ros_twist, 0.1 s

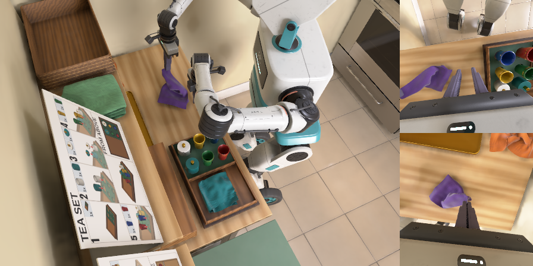R 490 -202 120, 7 3 -100, 34 -94 -1, 2. L 366 13 123, 2 1 -100, -34 94 0, 31. Base. Camera 437 776 1230, -5 -49 -87, -100 7 3

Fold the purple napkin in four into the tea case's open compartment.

right_twist: {linear: {x: 0.000, y: 0.000, z: 0.000}, angular: {x: 0.00, y: 0.00, z: 0.00}}
right_gripper: {position: 0.000}
left_twist: {linear: {x: 0.023, y: -0.027, z: -0.027}, angular: {x: -0.03, y: -0.08, z: -0.25}}
left_gripper: {position: 0.017}
cmd_vel: {linear: {x: 0.000, y: 0.000}, angular: {z: 0.00}}
